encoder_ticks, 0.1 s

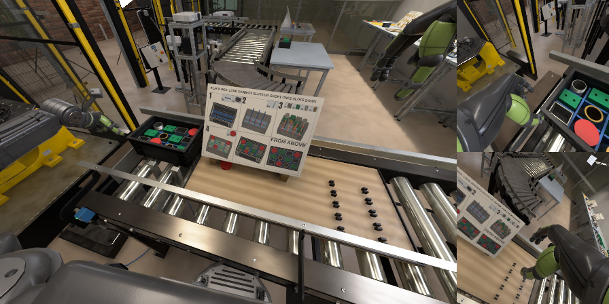R joints 135 54 -93 103 -85 93 -130, 448 -240 435, 1 0 -100, 100 -2 1, 64, tips 15 6 124, 24 84 126, 6 87 125, -10 40 67, -21 39 59. L joints 62 82 -64 83 66 -50 70, 530 575 142, 33 -27 -90, -60 -80 2, 35, tips 15 -12 124, 15 -82 126, 7 -43 74, -10 -40 66, -22 -39 60. Torso joints 462. Base. Head 10 47. Camera 101 15 557, 67 12 -73, 17 -98 0
3588,2657,995,3216,1079,3105,569,64,15,6,124,24,84,126,6,87,125,-10,40,67,-21,39,59,2757,2983,1319,2994,2796,1484,2850,35,15,-12,124,15,-82,126,7,-43,74,-10,-40,66,-22,-39,60,462,0,0,2048,2162,2582

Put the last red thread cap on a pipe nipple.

3569,2570,978,3166,1051,3067,615,53,15,10,124,24,80,126,6,82,125,-10,40,67,-21,39,59,2757,2985,1319,2996,2797,1485,2850,35,16,-13,124,15,-82,126,7,-44,73,-10,-41,66,-21,-39,59,462,0,0,2048,2162,2582
